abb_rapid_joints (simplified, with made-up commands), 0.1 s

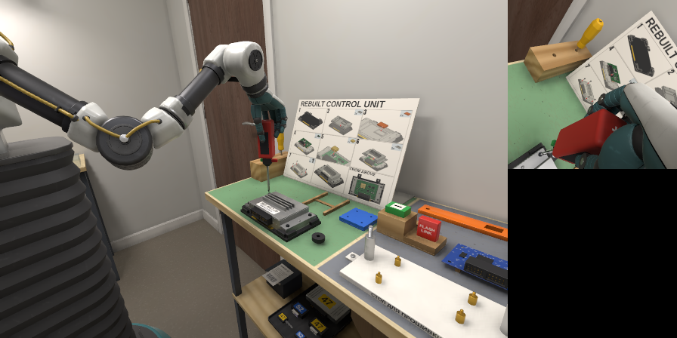R joints 37 28 89 38 -91 -17, 570 -377 214, -1 -4 -100, 94 33 -2, 35, tips 13 21 124, 24 70 126, 5 73 126, -12 58 120, -28 65 109. Torso joints 442. Base. Camera 69 -874 356, 63 71 -32, 72 -68 -9
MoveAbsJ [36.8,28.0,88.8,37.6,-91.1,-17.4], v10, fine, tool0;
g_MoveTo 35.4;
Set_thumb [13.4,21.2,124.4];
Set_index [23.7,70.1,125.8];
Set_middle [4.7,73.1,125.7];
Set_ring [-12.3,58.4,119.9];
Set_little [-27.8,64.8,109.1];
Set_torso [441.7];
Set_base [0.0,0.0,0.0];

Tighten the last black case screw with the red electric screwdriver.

MoveAbsJ [36.8,28.1,88.9,37.7,-91.1,-17.4], v10, fine, tool0;
g_MoveTo 19.9;
Set_thumb [22.9,73.3,98.3];
Set_index [19.6,36.6,111.7];
Set_middle [4.8,49.5,116.0];
Set_ring [-12.3,58.7,120.1];
Set_little [-27.7,65.2,109.1];
Set_base [0.0,0.1,0.0];
